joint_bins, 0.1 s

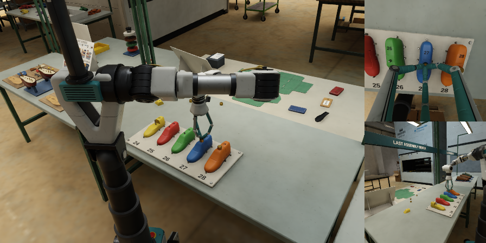R joints 48 87 -71 127 -107 73 7, 295 -337 100, 0 0 -100, -82 -58 0, 0, tips 0 -8 199, 7 5 198, 0 0 196. Torso joints 493. Base. Camera -789 -514 954, 80 19 -57, 17 -98 -10

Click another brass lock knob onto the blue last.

131 129 132 125 134 132 122 0 128 129 127 127 127 127 129 128 128 128 128 128 128
